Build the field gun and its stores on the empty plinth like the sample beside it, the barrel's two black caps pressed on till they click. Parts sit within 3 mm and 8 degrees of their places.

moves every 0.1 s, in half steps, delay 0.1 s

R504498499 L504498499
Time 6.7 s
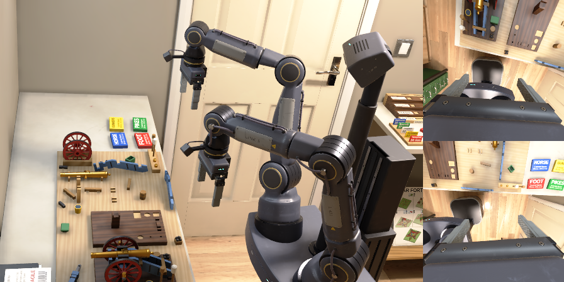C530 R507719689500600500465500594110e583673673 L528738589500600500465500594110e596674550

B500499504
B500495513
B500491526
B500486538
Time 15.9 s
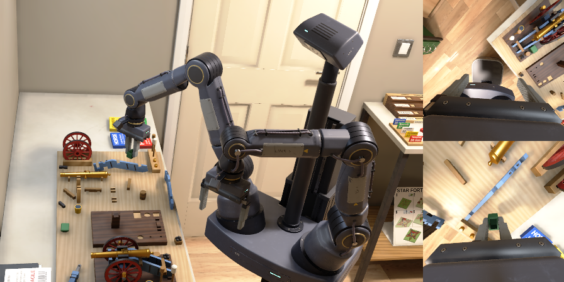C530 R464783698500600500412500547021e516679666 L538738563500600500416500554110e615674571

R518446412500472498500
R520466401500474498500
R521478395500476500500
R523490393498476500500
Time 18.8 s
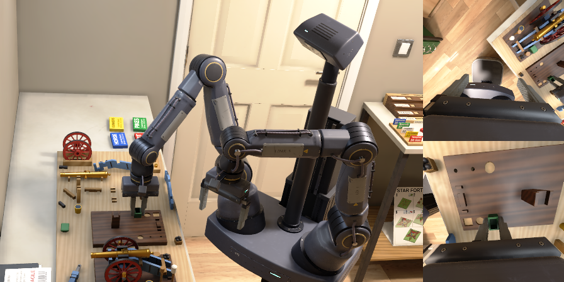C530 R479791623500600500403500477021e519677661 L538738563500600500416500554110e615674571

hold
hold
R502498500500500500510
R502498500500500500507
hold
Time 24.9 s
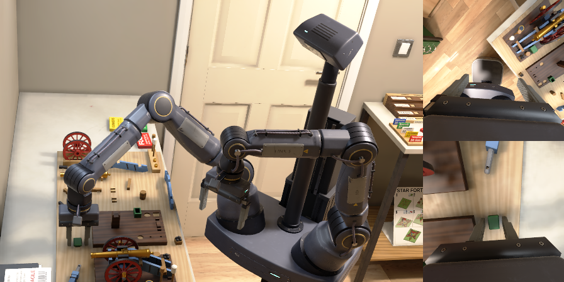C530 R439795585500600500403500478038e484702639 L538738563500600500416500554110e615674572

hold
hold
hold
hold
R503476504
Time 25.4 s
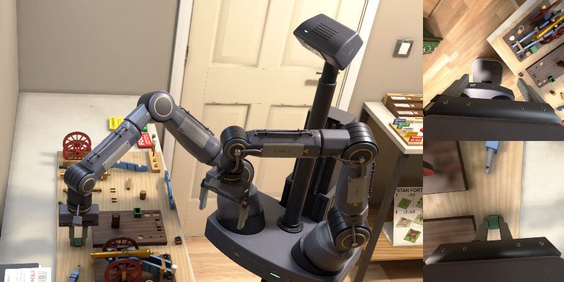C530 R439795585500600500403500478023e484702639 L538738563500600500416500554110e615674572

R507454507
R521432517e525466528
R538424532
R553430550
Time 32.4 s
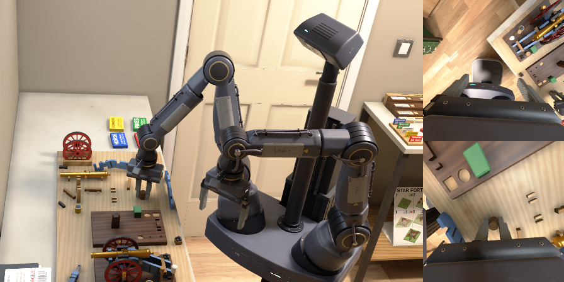C530 R480794650500600501401500517021e527674662 L538738563500600500416500554110e615674571

R505482495500516500500
R506480485500524502500
R508484476500532500500
R511488470500534500500
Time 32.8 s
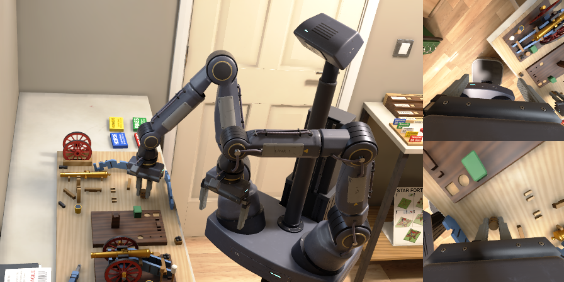C530 R480792649500600501404500528021e530673662 L538738563500600500416500554110e615674571

R512488464498536500500
R513488457498536500500
R513488453500536500500
R513490453500536500500
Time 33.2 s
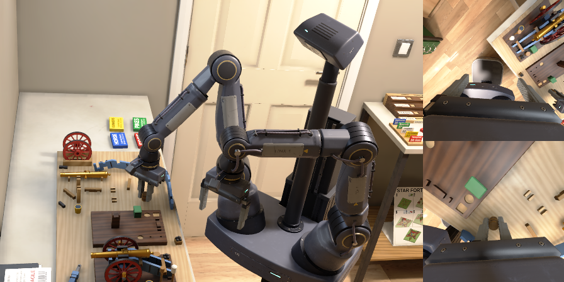C530 R482789641500600500414500552021e531673662 L538738563500600500416500554110e615674571

R514490453500536500500
R513492457500536500500
R512494462500536500500
R511496468498534500500
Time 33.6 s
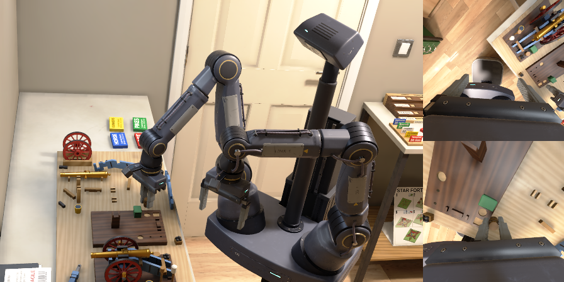C530 R485788631500600501431499573021e530673663 L538738563500600500416500554110e615674571

R510498472498534500500
R507506483500526500500
R505512491500516500500
hold
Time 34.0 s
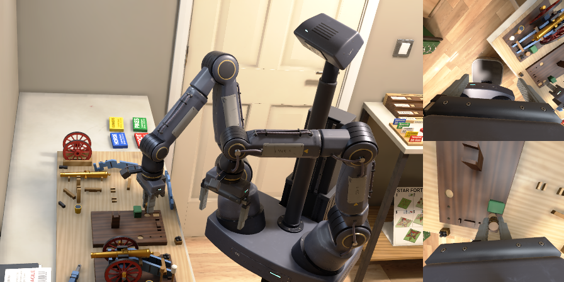C530 R486788625500600501450500587021e527674662 L538738563500600500416500554110e615674571

R502502500
hold
hold
R502500502500502500500
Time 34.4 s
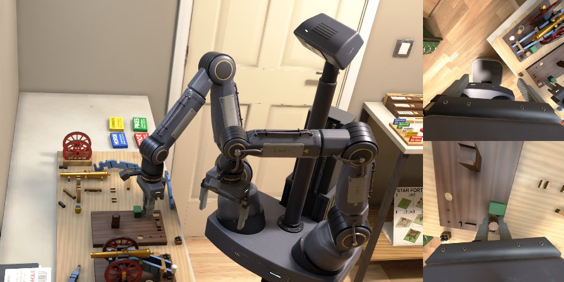C530 R486789625500600501453500588021e526674662 L538738563500600500416500554110e615674571

R500502502
R500502502
R502502502
R502504502
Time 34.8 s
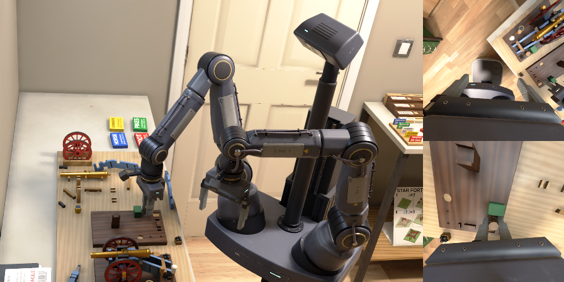C530 R486790625501600501453500589021e525674662 L537738562500600500416500554110e615674571

R502506500
R502504500
R504502501
hold
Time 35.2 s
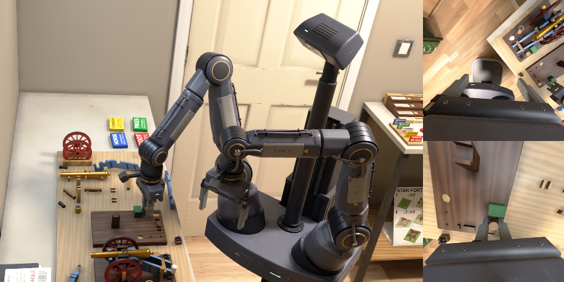C530 R486791625501600501453500588021e524675662 L537738562500600500416500554110e615674571

R502500502
hold
hold
R502498500500500500510
R502498500500500500508
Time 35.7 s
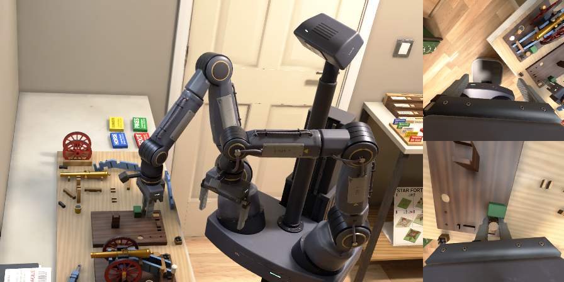C530 R486792625501600500453500588021e524675662 L538738562500600500416500554110e615674571

hold
hold
R502496502
R504480501
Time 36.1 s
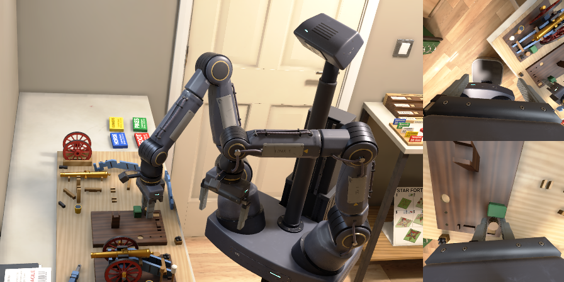C530 R486791625501600501453500588029e523675662 L538738563500600500416500554110e615674571

R504462501
R502456500
R504458497
R516464487500504500500
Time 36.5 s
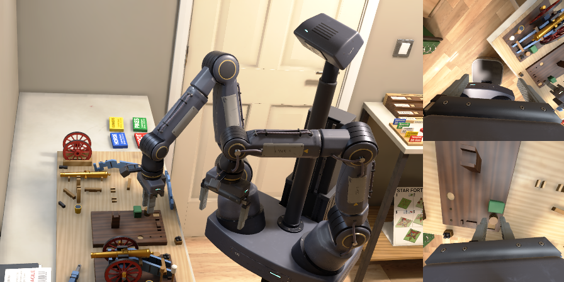C530 R486785625501600501453500588029e529673663 L538738563500600500416500554110e615674571

R532470472500506500505e533494501
R551478455500508500500e522496500
R567488440500508500500
R574498431498508500500
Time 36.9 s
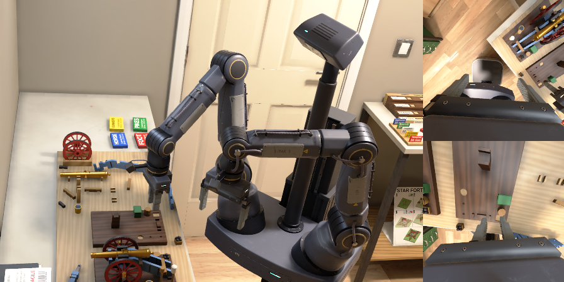C530 R492779619501600501457500590029e535672663 L538738562500600500416500554110e615674571

R572506433498508500500
R567512438500508500500
R556518448500506500500
R538524463498506500500
